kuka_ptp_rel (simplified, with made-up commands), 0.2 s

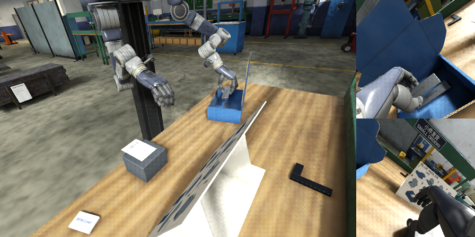R joints 7 5 5 117 21 -75 -24, 482 -203 203, 25 6 -97, 93 25 26, 45, tips 15 17 124, 21 77 125, 4 77 125, -12 77 121, -28 80 109. L joints 55 55 -108 107 14 -86 91, 456 202 110, 0 0 -100, -87 -49 0, 26, tips 15 -26 124, 20 -67 126, 4 -66 125, -13 -66 122, -28 -62 109. Torso joints 675. Base. Camera 1028 -530 521, -70 49 -53, 61 79 -8

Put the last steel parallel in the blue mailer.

R: PTP_REL {A1 0.01, A2 0.11, A3 0.01, A4 0.09, A5 -0.01, A6 -0.19, A7 0.06}
L: PTP_REL {A1 -2.74, A2 -3.23, A3 -2.01, A4 -6.78, A5 -3.37, A6 4.19, A7 2.25}
L: GRIP(10.8)
SET_torso({t1 -0.9})
